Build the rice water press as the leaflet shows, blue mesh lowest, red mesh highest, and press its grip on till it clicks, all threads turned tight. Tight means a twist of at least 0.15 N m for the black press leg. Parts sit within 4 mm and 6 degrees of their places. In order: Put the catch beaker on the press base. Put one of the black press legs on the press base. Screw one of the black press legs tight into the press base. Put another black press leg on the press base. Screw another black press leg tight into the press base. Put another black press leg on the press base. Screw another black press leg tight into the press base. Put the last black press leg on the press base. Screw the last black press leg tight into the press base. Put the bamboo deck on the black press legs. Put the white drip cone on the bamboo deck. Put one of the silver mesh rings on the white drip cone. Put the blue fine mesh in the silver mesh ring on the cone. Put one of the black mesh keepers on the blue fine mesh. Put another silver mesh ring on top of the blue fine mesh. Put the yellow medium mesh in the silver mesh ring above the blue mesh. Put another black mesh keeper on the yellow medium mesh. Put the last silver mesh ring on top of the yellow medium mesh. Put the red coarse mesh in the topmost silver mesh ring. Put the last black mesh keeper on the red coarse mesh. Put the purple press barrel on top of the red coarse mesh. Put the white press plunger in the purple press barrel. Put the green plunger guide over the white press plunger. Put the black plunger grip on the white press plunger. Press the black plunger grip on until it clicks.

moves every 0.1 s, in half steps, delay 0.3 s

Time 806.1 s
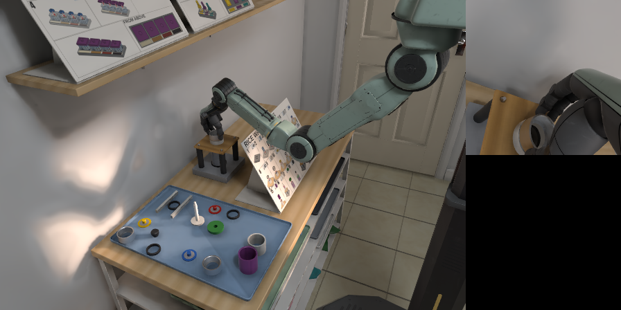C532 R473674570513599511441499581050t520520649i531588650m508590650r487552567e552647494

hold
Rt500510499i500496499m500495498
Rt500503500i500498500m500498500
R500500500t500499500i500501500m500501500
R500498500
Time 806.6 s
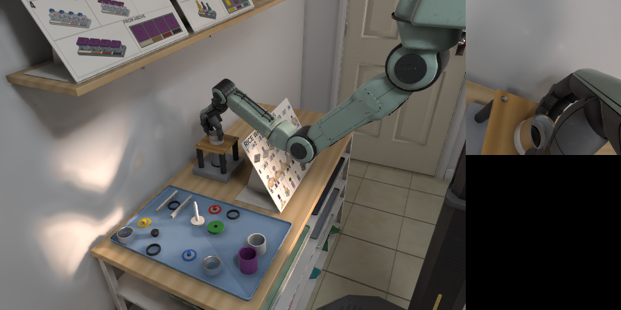C532 R473674570513599511441499580050t520520649i531588650m508590650r487552567e552647494

R500494500t500499500i500501500m500501500
R500486500i500501500m500501500
R500472500t500497500i500503500m500503500
R500462500t500494500i500508500m500506500r500499504
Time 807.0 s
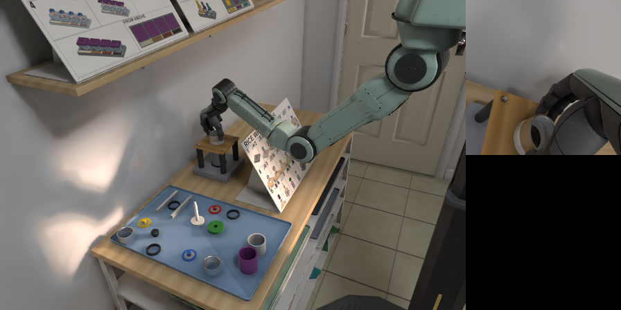C532 R473674570513599511441499580053t519518649i531589650m508592650r487552567e552647494

R500462500i500509500m500506500r500498506
R499470501t500497500r500499506
R500482500r500499507
Rt500501500r500499506
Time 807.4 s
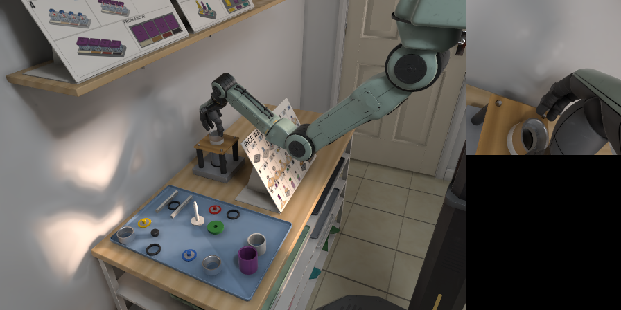C532 R473668570513599511441499580062t519514649i531595650m508596650r487551569e551646495

R500500500r500498505
hold
R500500497t500502500i499498500m500498500
R497496475499500501500t500505500i499495500m500495500r500500501
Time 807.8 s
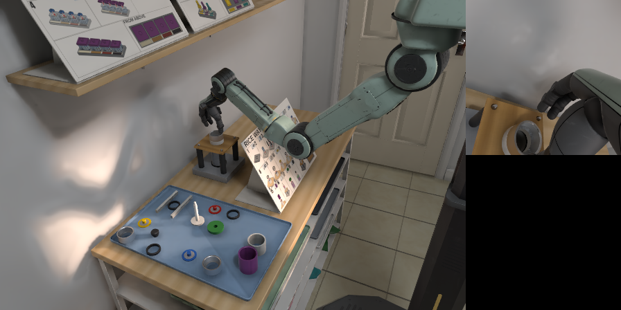C532 R473665570513599511441499580067t519513649i531599650m508599650r487549578e549644495

R494492449t500509500i500492500m500492500
R490494424499500501500t500511500i500490500m500490500
R487500407500500503500t500511500i500489500m500489500
R486506400500500503500t500509500i500494500m500495500
